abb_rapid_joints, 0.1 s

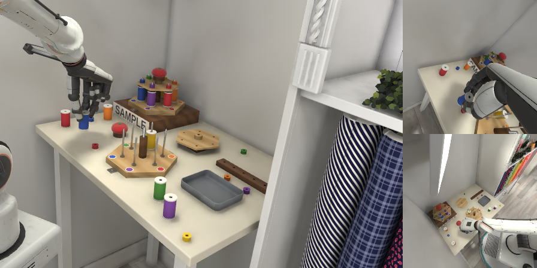R joints -10 -13 131 -14 29 3, 529 92 109, 1 0 -100, 100 9 1, 22, tips 21 42 176, 33 86 178, 9 85 178, -14 58 83, -30 58 76. Torso joints 422. Camera -412 -619 587, 86 30 -41, 37 -92 12
MoveAbsJ [-9.8,-12.7,130.6,-14.1,29.0,2.6], vmax, fine, tool0;
g_MoveTo 21.9;
Set_thumb [21.4,42.2,176.5];
Set_index [33.4,85.7,177.8];
Set_middle [8.9,84.9,177.8];
Set_ring [-13.8,58.0,83.3];
Set_little [-30.3,58.0,75.5];
Set_torso [422.3];

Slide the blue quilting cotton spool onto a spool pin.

MoveAbsJ [-4.4,-14.4,129.9,-0.6,32.0,-20.6], vmax, fine, tool0;
g_MoveTo 7.3;
Set_thumb [22.5,57.5,172.3];
Set_index [31.9,77.5,175.0];
Set_middle [8.7,77.7,174.8];
Set_ring [-14.6,58.8,80.6];
Set_little [-30.1,58.7,73.7];
